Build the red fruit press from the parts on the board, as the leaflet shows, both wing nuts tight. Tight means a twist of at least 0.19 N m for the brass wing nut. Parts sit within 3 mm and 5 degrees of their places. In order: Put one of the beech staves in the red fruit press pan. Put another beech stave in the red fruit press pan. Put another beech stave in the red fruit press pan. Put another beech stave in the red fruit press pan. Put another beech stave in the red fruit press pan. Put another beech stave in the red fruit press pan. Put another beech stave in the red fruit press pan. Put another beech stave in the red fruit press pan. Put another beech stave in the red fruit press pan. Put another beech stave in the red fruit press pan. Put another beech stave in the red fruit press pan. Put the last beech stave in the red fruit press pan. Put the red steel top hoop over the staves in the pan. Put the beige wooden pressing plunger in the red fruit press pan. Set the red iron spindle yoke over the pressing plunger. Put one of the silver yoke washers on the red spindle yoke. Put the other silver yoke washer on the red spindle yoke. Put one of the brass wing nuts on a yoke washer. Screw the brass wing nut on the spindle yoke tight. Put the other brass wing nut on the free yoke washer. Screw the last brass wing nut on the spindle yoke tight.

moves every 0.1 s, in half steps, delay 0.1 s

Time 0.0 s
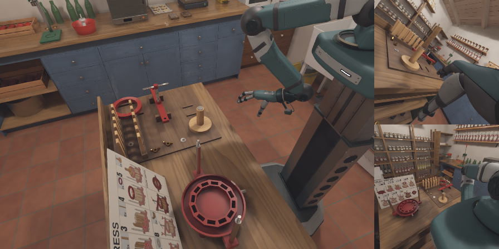C545 R566667441455588516421453539096t515488623i521606624m504606625e557571449

hold
B498500496
B494500485
B488500470
B481501456
B476501444
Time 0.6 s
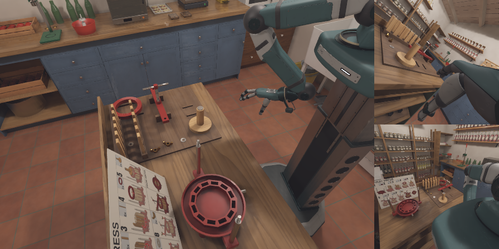C545 R571667446456588518423453544096t515488623i521606624m504606625e561571454

R504500502 B473502436
R502500501 B470502431
B469502429
B469502429
B471502432
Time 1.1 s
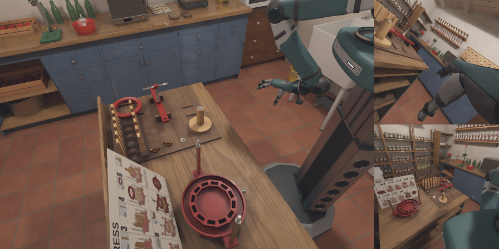C545 R596667465462588529437453562096t515488623i521606624m504606625e587571474

B474502440
B478501450
B483501462
B490501475
B497500489
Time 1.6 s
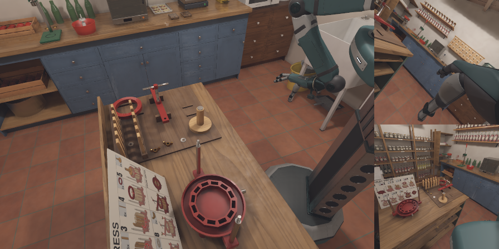C545 R618667475469588536450453573096t515488623i521606624m504606625e613571487

R496500500 B505500490
B515500478
R499500502 B525499460
B533499445
B539498436
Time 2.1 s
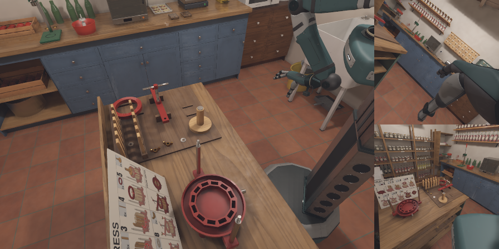C545 R617667483472588538457453577096t515488623i521606624m504606625e614571493

B542498431
R502500501 B543497430
B541497433
B537498441
B530499454
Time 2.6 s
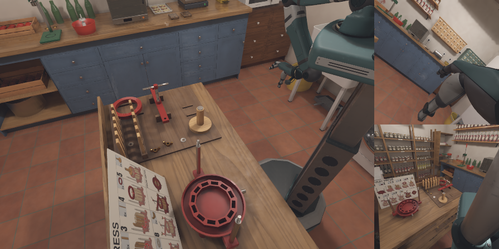C545 R616667506483588544477453585096t515488623i521606624m504606625e616571517

B521499467
R501500498 B510500483
B504500501
R502498496 B505500518
B509500532
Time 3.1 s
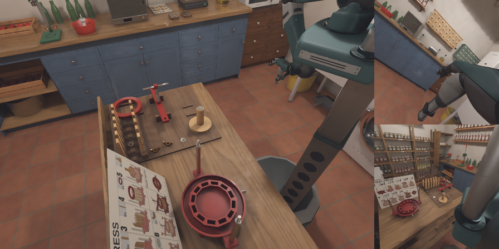C545 R616667514486588545483453587096t515488623i521606624m504606625e618571527

R495502502 B513500544
B517501555
B520501564
B522501570
B523501573
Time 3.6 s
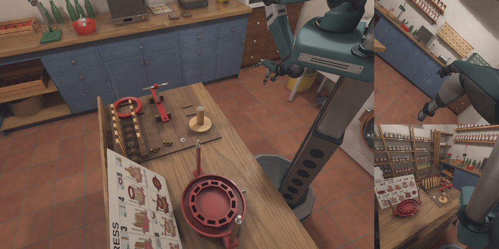C545 R594667512477588541467453582096t515488623i521606624m504606625e596571525

B523501574
B522501572
B520501568
B518501560
B515501548
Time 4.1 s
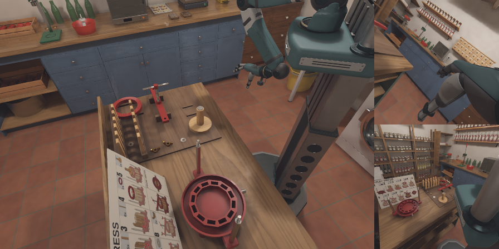C545 R566667502467588534446453570096t515488623i521606624m504606625e564571515

B512501535
B507500521
B503500508
R502498501
R502498501
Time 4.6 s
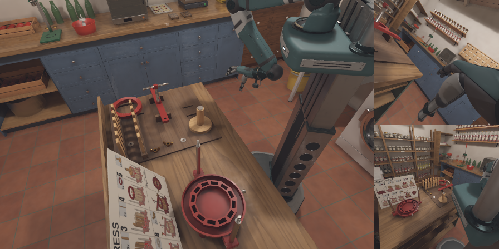C545 R557667497464588531440453565096t515488623i521606624m504606625e551571509

R500500500
hold
hold
R500496500
R496474498500498500500
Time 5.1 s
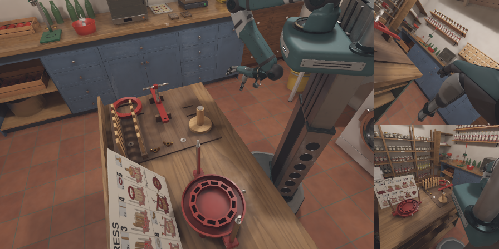C545 R557667497464588531440453565096t515488623i521606624m504606625e552571509

R490450493498496499500
R472448476497484496500
R453456457498474495500
R439462444498468495500
R433466439497466494500
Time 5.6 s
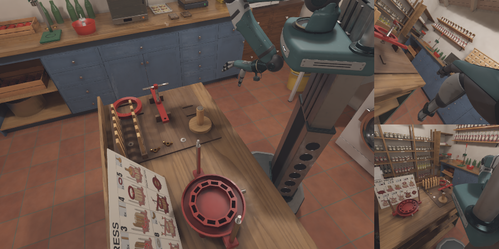C545 R550656490463590524430456556096t515488623i521606624m504606625e544559503

R429464437495466493500
R428462436496466491500
R427462433498466492500
R426462431498468492500
R426462431498470492500
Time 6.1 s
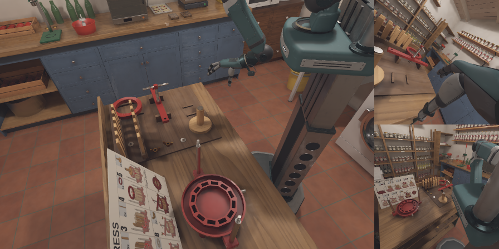C545 R531646473464593510413463532096t515488623i521606624m504606625e533535479

R426462431499472490500
R426462431499474490500
R426462431500476491500
R426462431499478493500
R426460431500480491500
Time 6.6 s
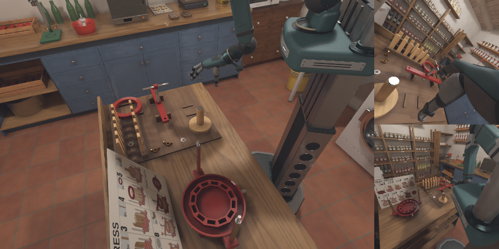C545 R511636455471596501405471509096t515488623i521606624m504606625e538509458

R426460431500480491500
R425462428500482491500
R427462429500482491500
R427462429500484491500
R426462431502486492500
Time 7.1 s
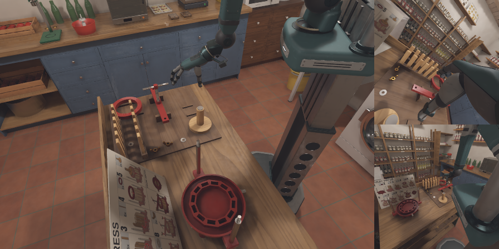C545 R491626436480598498402480492096t515488623i521606624m504606625e548495446

R426462431502486492500
R427462429502486492500
R429462430502488492500
R435466435502490492500
R445472446501492494500
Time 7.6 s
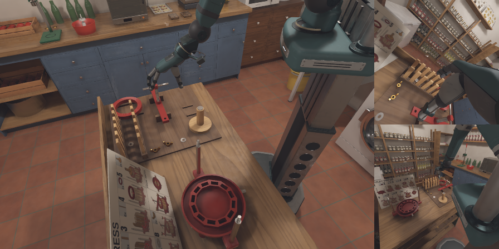C545 R471616418488599498403488480096t515488623i521606624m504606625e551493439

R467484469
R491494488500498500500
hold
hold
hold
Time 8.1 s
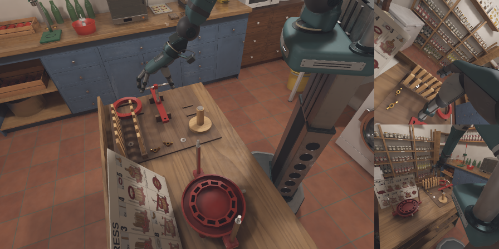C545 R466613412491600498403490477096t515488623i521606624m504606625e550494436

R500506500e500506500
R499516502e500516500
R499528502e500528500
R500538500e500538500
R500548500e498546499
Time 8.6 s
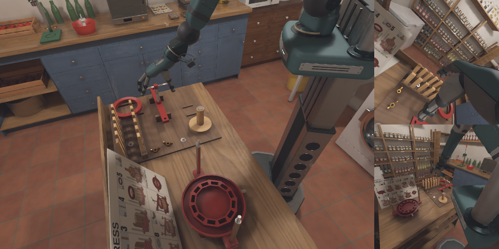C545 R466618413490600498403490477096t515488623i521606624m504606625e550497436

R500552500e496548500
R500546500e498544499
R500544500e498542499
R500540500e500540500
R500540500e500540500
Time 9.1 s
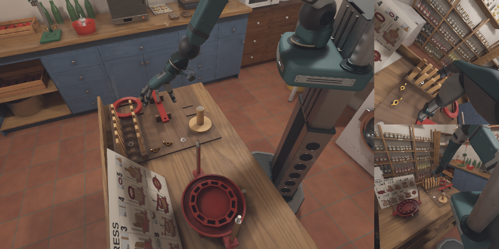C545 R466631412490600498403490477096t515488623i521606624m504606625e549510436

R500538500e502538501
R502540501e500540500
R502540501e500540500
R500538500e500540500
R499538502e500540500
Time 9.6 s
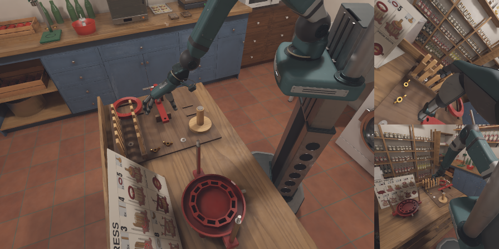C545 R466642412490600498403490477096t515488623i521606624m504606625e549521436

R499538502e500540500
R500540500e500540500
R500538500e500540500
R500538500e500540500
R500538500e500540500
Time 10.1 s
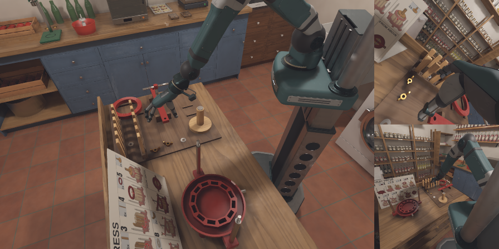C545 R466653412490600498403490477096t515488623i521606624m504606625e549531436

R500534500e502538501
R500526500e506530501
Re506516501
hold
hold
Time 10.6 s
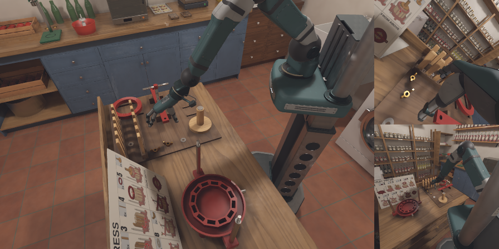C545 R466659412490600498403490477096t515488623i521606624m504606625e550540436

hold
hold
R500502500
Rm500498500
Ri498500500m500481499
Ri496500500m500456485
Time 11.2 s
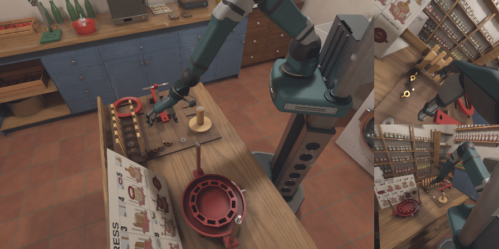C545 R466659412490600498403490477096t515488623i521606624m504605625e550540436

Ri495500500m501444462
Ri496500500m502457456
Rm502480467
Rm501495486
Rm501498493
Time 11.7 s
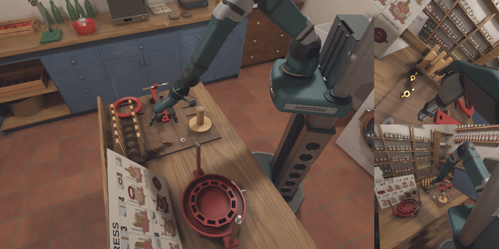C545 R466659412490600498403490477072t515488623i516605624m506544580e550540436

Rt500501501i500498501m500500495
R487490507502500501500t500512501i500483501
R465474515504500502500i500484501
R445460523504500505500t500513501i500487500
R429452530506500506500t500508500i500489500
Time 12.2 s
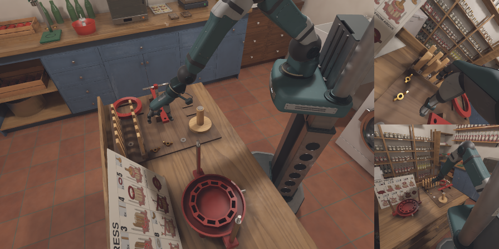C545 R460655414489599500403490476053t515498626i516590625m506544574e550540437

R418452533509498505500t500505498i500487500
R412456537511498506500t500509499i500487500
R408466539511498506500t500511500i500494500
R407474538510498507500t500512500i500495500
R406486540510496507500t500511500
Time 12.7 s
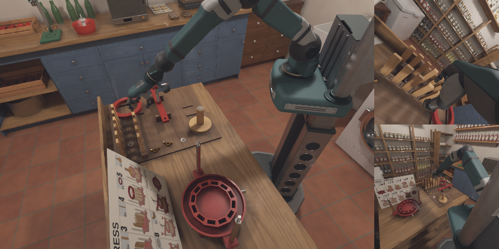C545 R437644424485599508404487474033t515511624i516575625m506544574e545545441

R406496540511496506500t500502500i500495500
R406506540511496506500t501511498i501485497m500500497
R407514538510496507500t500501500i500498500m500500501
R416516534510496507500t501512498i501492498m500500499
R429516530508496506500t499499501i499508501m500500502
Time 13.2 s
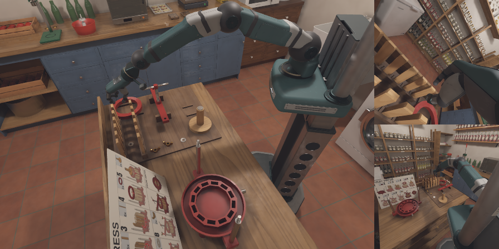C545 R412645435480597517406486469018t516522624i516566624m506543573e533565444

R456512519504498505500
R482506508
hold
hold
hold
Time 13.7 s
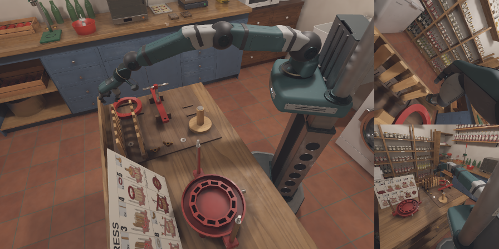C545 R404646438478596519407485468021t515522624i515572625m506543574e528581446

hold
hold
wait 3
R500524500
R500550500
R500558500
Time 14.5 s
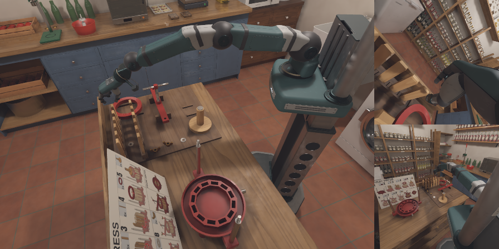C545 R404648438478596519407485468021t515522624i515572625m506543574e527582446

R498546499
R501526498
hold
hold
hold
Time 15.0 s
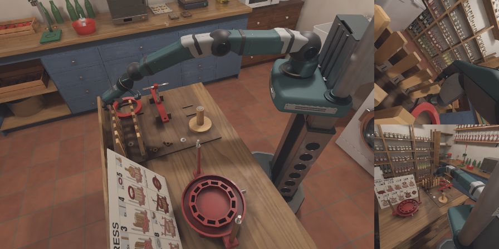C545 R404658438478596519407485468021t515522624i515572625m506543574e526588446

Rt500506500i500496500
hold
Rt500506500
Rt500505500i500496500
Rt500505500
Rt500504500i500496500
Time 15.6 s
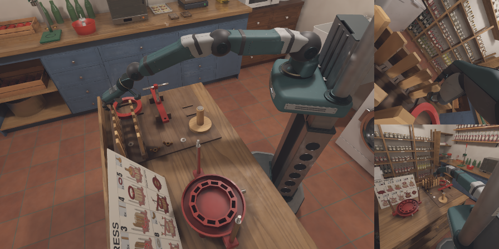C545 R404658438478596519407485468013t515528625i516568625m506543574e526588446

Rt500504500i500496500
Rt500505500i500496500
Ri500496500
Rt500505500i500496500
Rt500505500i500496500
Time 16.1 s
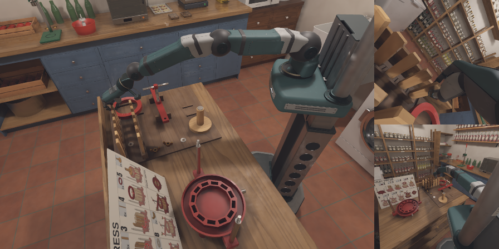C545 R404658438478596519407485468003t515535625i516563625m506543574e526588446

Rt500505500i500495500
Rt500503499i500497499m500500499
Rt500506497i501494497m500500497
hold
Rt500509497i501492498m500500497
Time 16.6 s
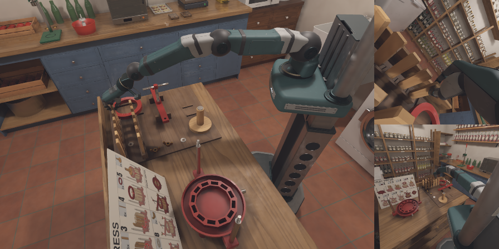C545 R404658438478596519407485468000t515537625i516560625m506544574e526588446

Rt501509498m500500497
Rm500500497
hold
R500496500m500500497
R500472500
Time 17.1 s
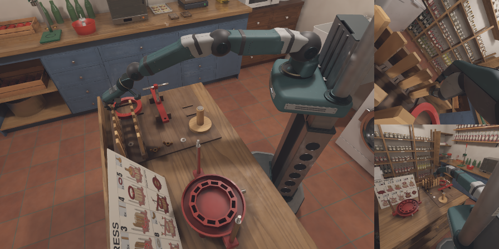C545 R404658438478596519407485468000t515538625i515560626m506544569e526588446

R502444501
R511424501m500500497
R521416502
R535410503
R544408503
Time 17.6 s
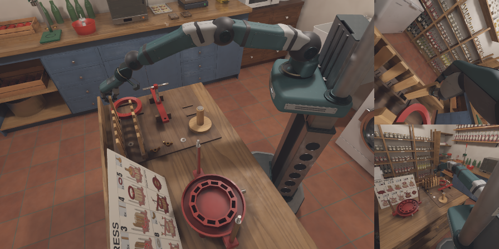C545 R406643438477596519407484468000t515538625i515560626m506544565e529574446

R550408500501498498500
R554412493
R562426477505492496500
R571442461508486493500
R575462445511480492500
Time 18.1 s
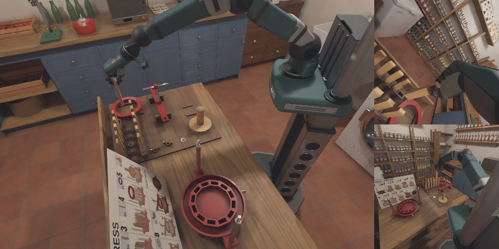C545 R420620436477595520408485465000t515538625i515560626m506544565e542548445

R576478434514476491500
R576486430514474491500
R577486428514474491500
R580486427514472491500
R580488427514472491500
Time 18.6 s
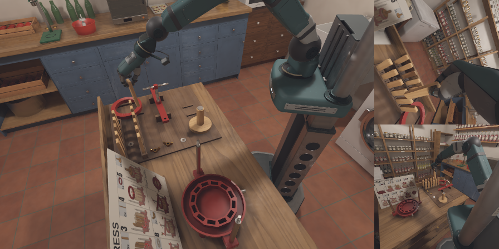C545 R440613420478594526417496444000t515538625i515560626m506544565e556534440

R578488426514472491500
R578488426514470491500
R578488426513470493500
R581488425513468493500
R581486425513468493500
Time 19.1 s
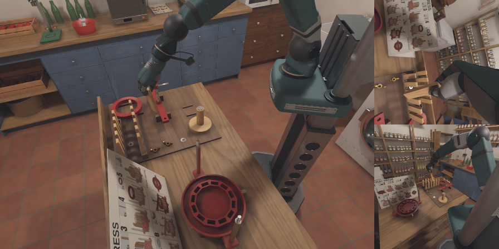C545 R462609402475592532435509424000t515538625i515560626m506544565e568525436

R580486427513466493500
R577488428514466496500
R577488428512466495500
R577488428512466495500
R576488430512466495500
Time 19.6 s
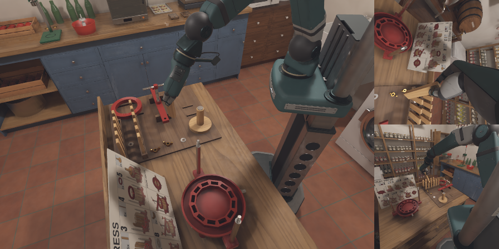C545 R482606383469589534462521410000t515538625i515560626m506544565e579521433

R577490432511466497500
R577488432511466497500
R574488433511466497500
R574488433511466497500
R574488435510466499500
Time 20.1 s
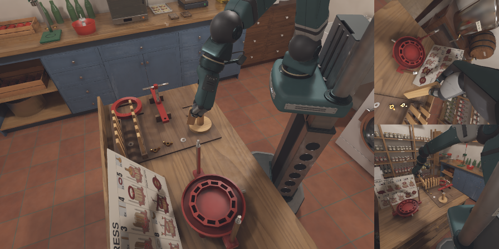C545 R502602366460586533492532406000t515538625i515560626m506544565e586519430

R575488436510466499500
R574490438510466499500
R571494436510466499500
R565512435510468499500
R554534434509472500500
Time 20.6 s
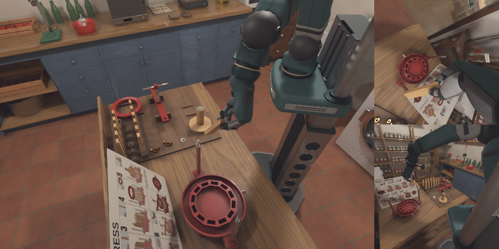C545 R520599350451583527522541412000t515538625i515560626m506544565e591519426

R529564443504482500500
R501584455503492499500
R485596465
R480598469
R481596472
